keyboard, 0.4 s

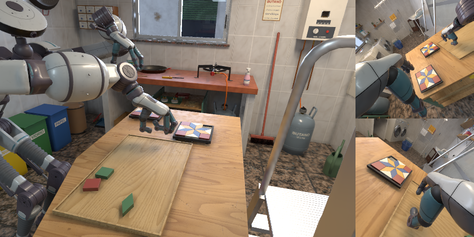R -63 391 776, 4 100 -1, 98 -4 -18, 29, tips 24 24 133, 25 92 135, 9 55 92. L -256 201 1145, 0 100 0, -97 0 22, 119, tips 22 14 152, 30 -130 154, 6 -130 154. Camera 445, 1 38 92, 100 -4 0

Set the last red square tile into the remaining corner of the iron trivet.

R> a53 s81 q3 x1
